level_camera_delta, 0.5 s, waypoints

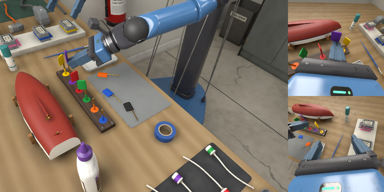R -267 365 761, -32 64 -70, -90 0 43, 94. L -189 427 546, -86 48 -17, -19 0 98, 2. Camera 523, 6 71 70, 100 -8 0

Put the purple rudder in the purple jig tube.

R500500500 L500506500500500500498
